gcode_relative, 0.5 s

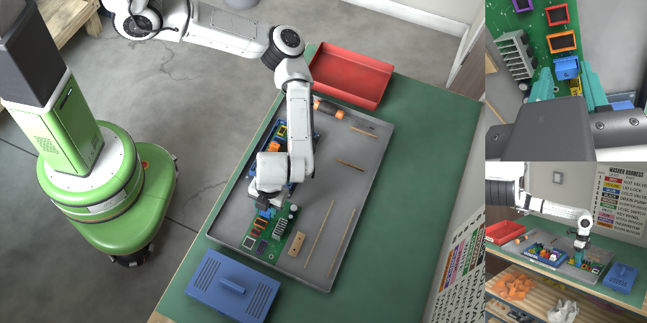R 703 -229 43, 0 0 -100, -97 23 0, 37. Base. Camera 770 -750 1187, -13 49 -86, 97 24 -1

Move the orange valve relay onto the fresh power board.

G91 G1 X-5.1 Y55.6 Z37.3
